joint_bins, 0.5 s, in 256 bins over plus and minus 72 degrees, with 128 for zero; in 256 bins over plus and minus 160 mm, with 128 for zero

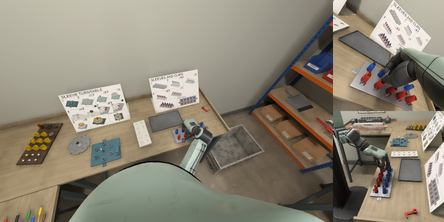R joints 49 2 106 30 -74 -43, 488 -291 80, 14 -2 -99, 99 -9 14, 8, tips 20 47 149, 31 76 150, 9 72 150, -13 49 74. Torso joints 761. Base. Head -17 52. Camera 101 -22 884, 59 -18 -79, -29 -96 0

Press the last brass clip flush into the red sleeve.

128 144 121 131 112 115 64 128 116 128 128 131 128 128 134 128 128 128 132 128 128 128 128 128 128
